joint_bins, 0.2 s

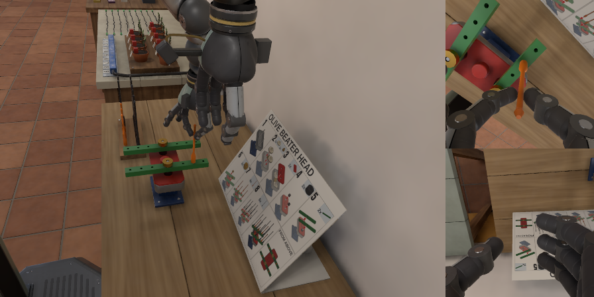R joints 135 52 -134 106 -77 23 46, 504 -358 477, -1 1 -100, 0 100 1, 34, tips 0 -26 145, 23 25 147, 0 26 147, -23 25 147. L joints 92 -7 -120 67 -66 15 -69, 541 -42 252, -4 6 -100, 57 -82 -7, 5, tips 0 13 145, 23 -78 145, 0 -10 147, -23 -82 144. Torso joints 929. Base. Camera 356 -762 746, 29 76 -59, 95 -30 8

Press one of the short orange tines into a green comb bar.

128 128 128 128 128 128 128 69 128 128 128 128 128 128 128 128 128 128 128 128 117 132 125 130 142 114 128 35 128 133 128 128 118 122 128 122 128 128 119 122 128 128 128 128
